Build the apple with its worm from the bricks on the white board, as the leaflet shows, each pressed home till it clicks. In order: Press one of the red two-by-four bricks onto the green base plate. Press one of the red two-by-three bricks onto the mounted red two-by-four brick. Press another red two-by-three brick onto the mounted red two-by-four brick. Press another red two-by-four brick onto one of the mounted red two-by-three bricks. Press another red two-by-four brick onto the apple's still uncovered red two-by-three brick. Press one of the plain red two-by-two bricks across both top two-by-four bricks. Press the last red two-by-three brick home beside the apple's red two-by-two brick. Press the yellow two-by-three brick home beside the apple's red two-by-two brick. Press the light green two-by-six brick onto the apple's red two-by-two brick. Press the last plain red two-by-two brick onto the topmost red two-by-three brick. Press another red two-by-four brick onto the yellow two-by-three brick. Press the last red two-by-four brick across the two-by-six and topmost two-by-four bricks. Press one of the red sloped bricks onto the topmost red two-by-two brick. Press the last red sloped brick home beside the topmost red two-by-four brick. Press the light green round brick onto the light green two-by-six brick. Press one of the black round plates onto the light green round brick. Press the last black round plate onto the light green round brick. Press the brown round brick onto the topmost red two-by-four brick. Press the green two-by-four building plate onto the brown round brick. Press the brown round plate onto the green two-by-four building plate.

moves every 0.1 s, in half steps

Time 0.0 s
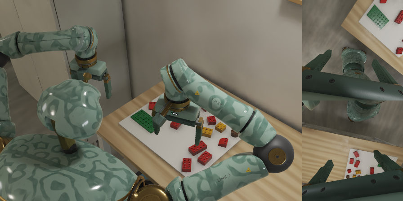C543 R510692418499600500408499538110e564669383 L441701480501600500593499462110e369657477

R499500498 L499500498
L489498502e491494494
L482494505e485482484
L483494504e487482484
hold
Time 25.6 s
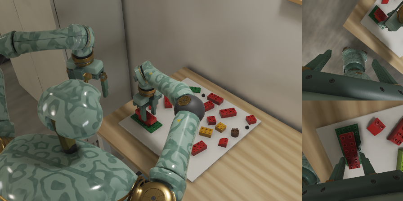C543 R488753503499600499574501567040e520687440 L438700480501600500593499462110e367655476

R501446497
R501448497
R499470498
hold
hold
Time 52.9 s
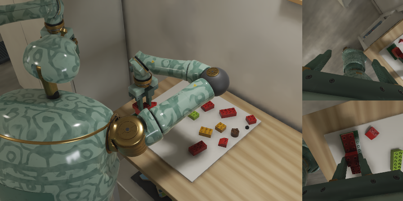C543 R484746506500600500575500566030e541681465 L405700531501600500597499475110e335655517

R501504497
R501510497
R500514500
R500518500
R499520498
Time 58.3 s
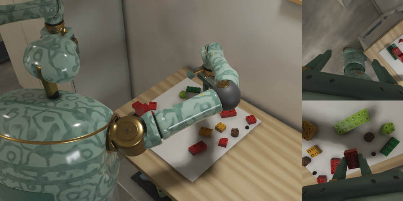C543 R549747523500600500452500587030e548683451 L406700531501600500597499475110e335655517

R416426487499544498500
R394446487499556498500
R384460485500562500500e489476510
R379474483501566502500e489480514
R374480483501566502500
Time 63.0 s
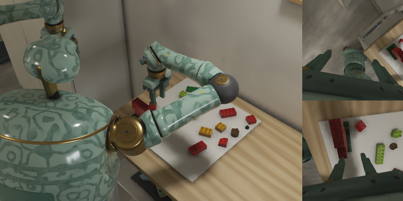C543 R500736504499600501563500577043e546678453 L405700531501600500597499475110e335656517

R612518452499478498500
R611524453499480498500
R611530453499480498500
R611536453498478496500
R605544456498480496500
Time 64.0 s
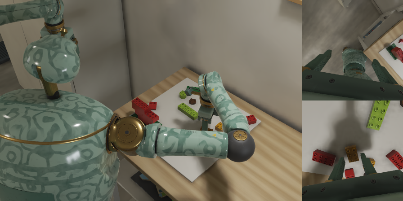C543 R543756486500600500539500592043e553699414 L405700531501600500597499475110e335655517

hold
hold
R499500498500498500500
hold
R500500500500500500500
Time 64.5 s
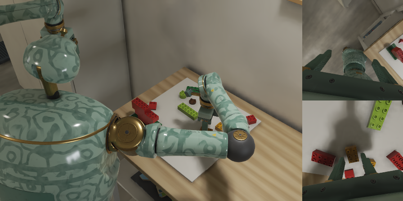C543 R543756486500600500538500592043e553699414 L405700531501600500597499475110e335655517

R500502500
R499514498
R498526496500498500500
R498528496
R499522498
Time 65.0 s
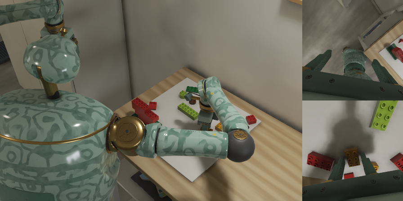C543 R543762486500600500538500593043e553700415 L406700531501600500597499475110e335655517

R500514500
R500508500500500500460
R498502501500500500460
R499500498500500500468
hold
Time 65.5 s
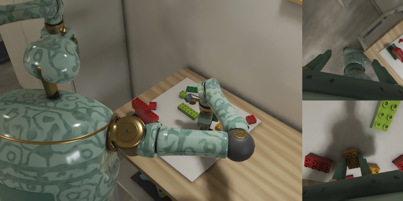C543 R543763486500600500538500593030e553700415 L405700531501600500597499475110e335655517

R499496498
R499480498
R500456500
R496422502500502500500
R484402503500506500500
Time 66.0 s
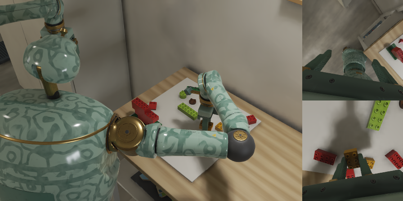C543 R543754486500600500538500592030e553699414 L406700531501600500597499475110e335655517

R445416511500514500500
R409446519500522500500
R390468524498526501500
R383482525498528501500
R380490527501530502500
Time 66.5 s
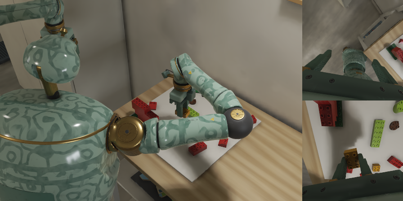C543 R517739492501600500558500581030e553691429 L406700531501600500597499475110e335655517

R382498526501530502500e485462594
R389508523501526502500e477468595
R399514520502524504500
R429518514502518504500
R460518508501510502500
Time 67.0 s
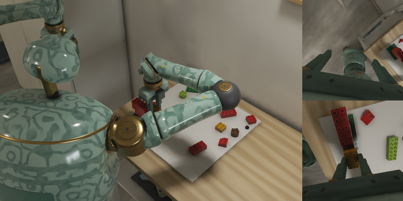C543 R493742498501600500574500568030e548684452 L405700531501600500597499475110e335655517

R481512502501504502500
R494506501
hold
hold
hold
R496502500
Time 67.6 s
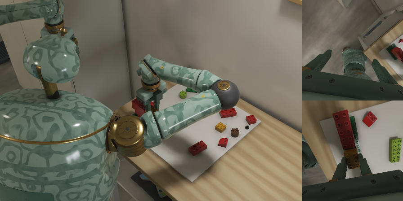C543 R491744498500600500574500567030e548685454 L405700531501600500597499475110e335655517

R493506503
R495506503
R498506501
R499504498
R499502498
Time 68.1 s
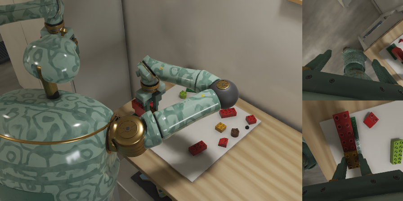C543 R490745499500600500574500567030e547686455 L405700531501600500597499475110e335655517

R499504498
R499506498
R499510498
R499516498
R499522498
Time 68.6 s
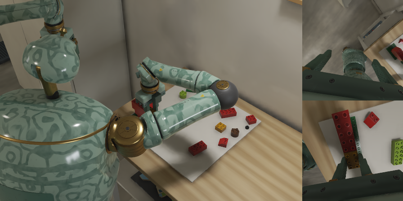C543 R490747499500600501574499567030e547686455 L405700531501600500597499475110e335655517

R499524498
R499524498
hold
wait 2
R500512500
R500502500498500501510
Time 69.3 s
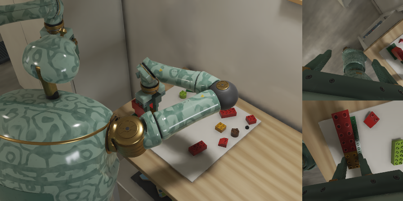C543 R490747499500600501574499567030e547687455 L405700531501600500597499475110e335656517

R500500500
R499498498
hold
R499494498
R500478500
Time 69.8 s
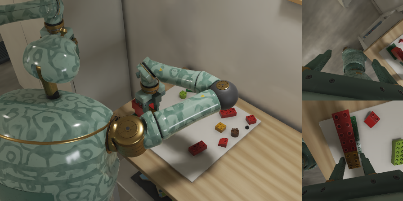C543 R490747498500600500574500567040e547687455 L405700531501600500597499475110e335655517

R505458502500500500503
R531444514
R560444529
R585476539500502500500
R598516546
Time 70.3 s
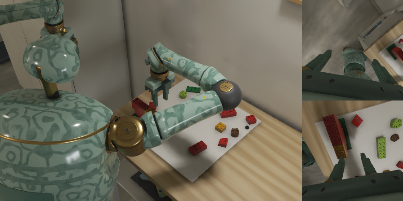C543 R502735504499600500575500566043e549683449 L405700531501600500597499475110e335655517

R600544547
R597558544
R584568540501502497500
R567570532e500518509
R543560519
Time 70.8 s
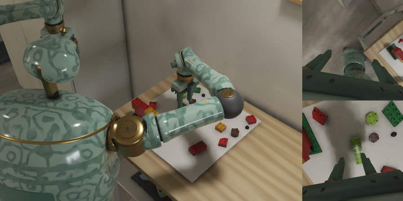C543 R524749514499600500576501565043e550689448 L405700531501600500597499475110e335655517

R520540508
R505520502
hold
R500502500
hold
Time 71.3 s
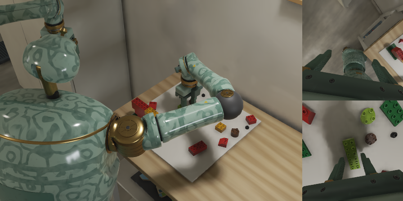C543 R528756516500600500576500565043e550691449 L405700531501600500597499475110e335655517

R499502498
R498512496
R498524496
R499526498
R499522498
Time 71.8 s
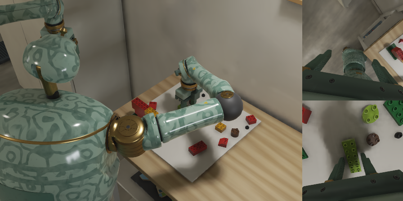C543 R528761516500600500576500565043e550692449 L406700531501600500597499475110e335655517

R499514498
R500506500500500500460
R500502500500500500460
R499500498500500500462
hold
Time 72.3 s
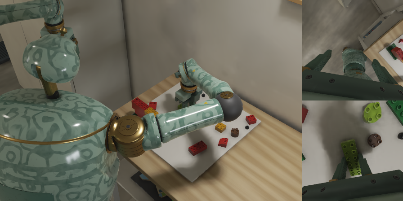C543 R528763516500600500576500565030e550693449 L405700531501600500597499475110e335655517

R500496500
R502482499
R500460500
R497430499500502500500
R491406495500508500500
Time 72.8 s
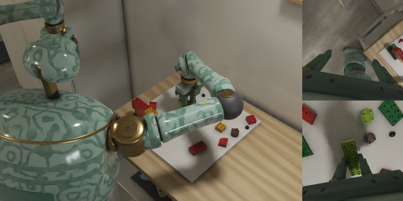C543 R528752516500600500577500564030e550690448 L405700531501600500597499475110e335655517

R472402493500528500500
R449410491500550500500
R428432488500568500500
R413454486498580501500
R409474486498584501500e487488533
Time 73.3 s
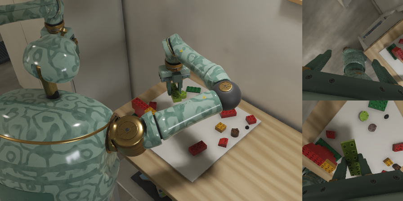C543 R511733513500600500599500513030e548683451 L405700531501600500597499475110e335655517

R408488484500586500500e483492539
R408500484500586500500e484500541
R408508484501586502500e479504548
R415516485501580502500e479512548
R424524486501572502500
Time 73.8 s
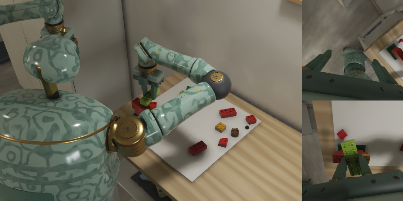C543 R487735510501600500580499440030e543683463 L405700531501600500597499475110e335655517

R446526490501550502500
R469522495499530503500
R488514497
R497506499500504500500
hold
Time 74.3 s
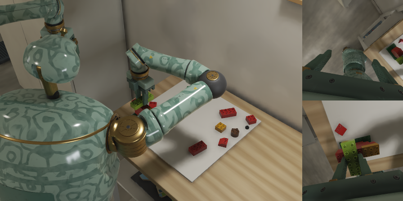C543 R481739509500600500566500425030e540687469 L406700531501600500597499475110e335655517

hold
R499504498
R497508499
R497508499
R500504500
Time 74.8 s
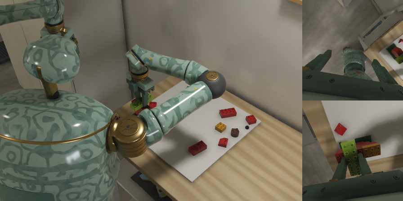C543 R481741509500600500566500425030e540688469 L405700531501600500597499475110e335655517

R499504498
R499504498
R499508498
R499514498
R499520498
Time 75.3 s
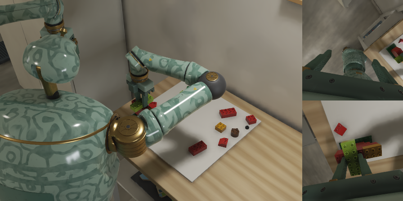C543 R481742509500600500566500425030e540688469 L405700531501600500597499475110e335655517

R499520498
R499520498
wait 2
R502510499
R502502499500500500510
R499500498
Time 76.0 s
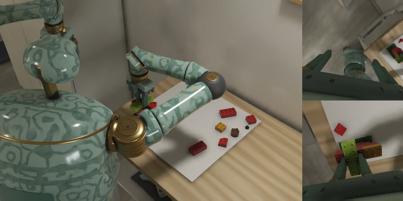C543 R481742509500600500566500425039e540689469 L405700531501600500597499475110e335656517

hold
R499498498
R500494500
R502478499
R506460499500496500500
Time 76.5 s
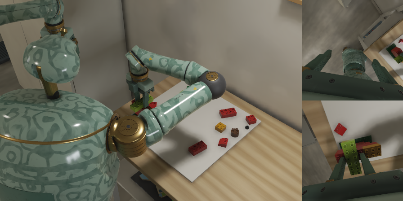C543 R481740509500600500566500425040e540688469 L405700531501600500597499475110e335655517

R534446497500476500500
R566442495500452500500
R596460491500434500500
R613486490499422498503
R620504491499416498500
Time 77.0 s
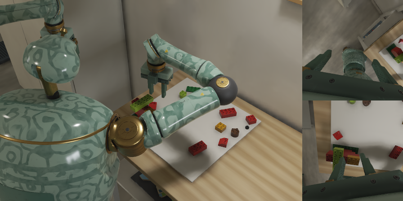C543 R500729507500600500593500463043e547682453 L405700531501600500597499475110e335655517

R620512491499414498500
R618516492499416498500
R618520492499416498500
R620522491499414498500
R620526491499414498500
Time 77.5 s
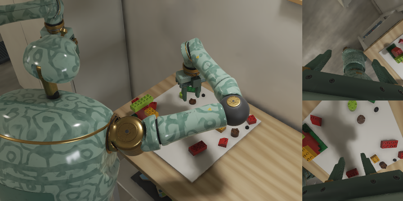C543 R532734505499600500591501541043e552687436 L405700531501600500597499475110e335655517

R618528492499418498500
R617530490499418498500
R618534492501418497500
R614536492501420497500e504502498
R614540492499418498500
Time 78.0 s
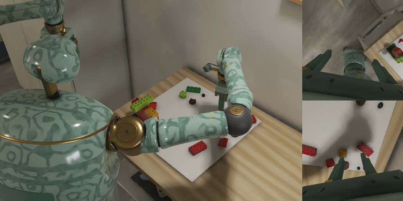C543 R563743502499600500538500593043e553690431 L406700531501600500597499475110e335655517

R614542492499420498500
R605548492499426498500
R590548494501436497500
R558540496501458497500
R530530499499478498500
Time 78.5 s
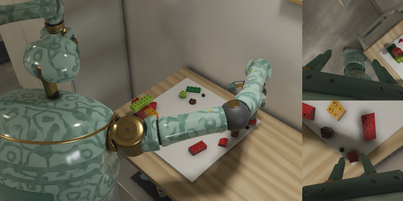C543 R588755500499600500478500598043e553692438 L406700531501600500597499475110e335655517

R513516500499490498500
hold
hold
hold
R497514499
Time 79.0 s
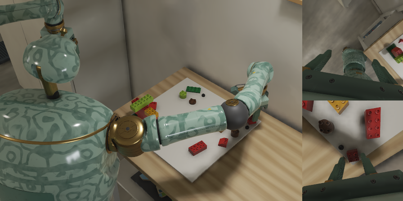C543 R589757500500600500474500596043e553692439 L405700531501600500597499475110e335655517

R497526499
R497526499
R497520499
R499514498
R500506500502500499460
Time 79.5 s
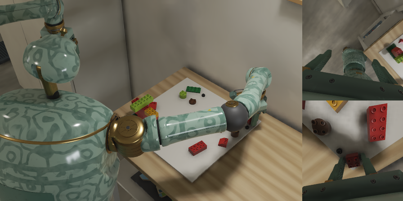C543 R589763500500600500474500596043e553694440 L405700531501600500597499475110e335655517

R500502500500500500460
R499500498500500500462
hold
R499496498
R499480498
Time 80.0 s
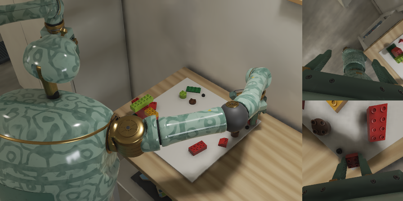C543 R589762500500600500474500596030e553694439 L406700531501600500597499475110e335655517

R499456498
R496424500
R487400502500504500500
R460400504500512500500
R430414507500520500500
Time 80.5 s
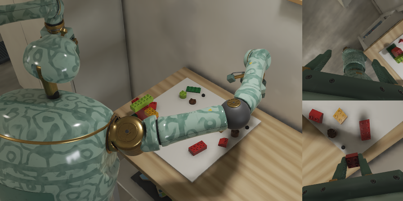C543 R583741501500600501479499598030e553688436 L405700531501600500597499475110e335655517

R410432510498526501500
R397444512498528501500e496478491
R391458513500530500500e497482495
R386466513501532502500e497486504
R384472514501532502500
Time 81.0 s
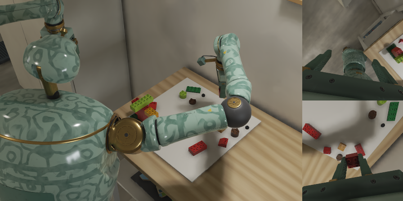C543 R558729504501600501504499600030e552684433 L405700531501600500597499475110e335655517

R383476515499532503500
R383482515499532503500
R381486515501532502500
R380490514501532502500
R380494514499532503500
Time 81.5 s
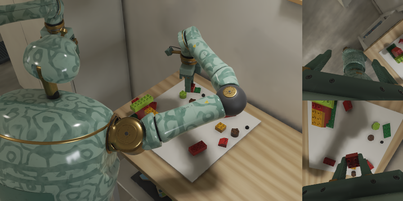C543 R524724509501600500536500593030e550680442 L405700531501600500597499475110e335655517

R381498515501532502500
R381500515501532502500e475482563
R380506514501532502500
R380510514501534502500
R382518513500532504500
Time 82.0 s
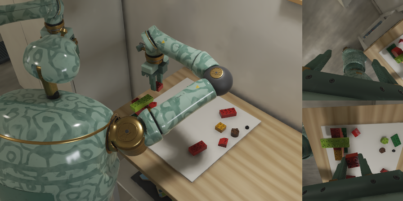C543 R493725514501600500562499578030e543676460 L405700531501600500597499475110e335655517

R384528514500530504500
R403544511501526502500
R427556506501520502500
R459552502
R485538501
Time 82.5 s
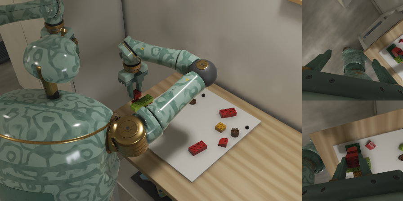C543 R474737516500600500575500567030e533681476 L405700531501600500597499475110e335655517

R497522499
R499510498
R499502498500502500500
hold
hold
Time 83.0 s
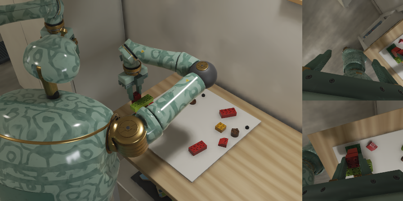C543 R474739516500600500575500566030e534683476 L405700531501600500597499475110e335655517

R503502496
R505506496
R505506496
R501504497
R499504498
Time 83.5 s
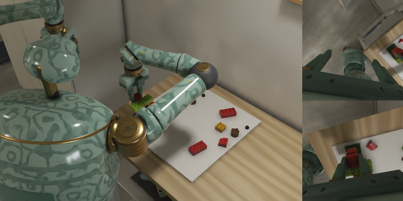C543 R475740516500600500575500566030e534684476 L405700531501600500597499475110e335655517

hold
R499502498
R499504498
R500510500
R500514500
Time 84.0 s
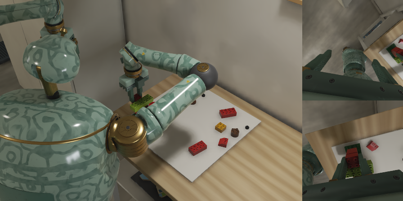C543 R475742516500600500575500566030e534684476 L405700531501600500597499475110e335655517

R500518500
R499520498
R499520498
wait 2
R502510499
R502502499501500502510
R499500498
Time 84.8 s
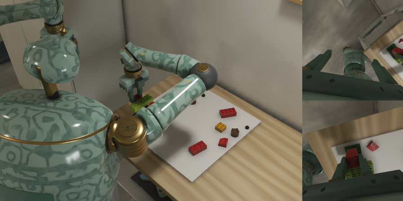C543 R475742516500600500575500566040e534685476 L405700531501600500597499475110e335656517

R499498498
hold
R500494500
R500480500
R505462496500496500500
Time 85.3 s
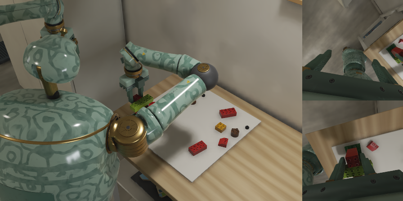C543 R475741516500600500575500566040e534684476 L405700531501600500597499475110e335655517

R525446479499482498500
R549444459499468498503
R569466440500454500500
R581492430500444500500
R586512425499440498500
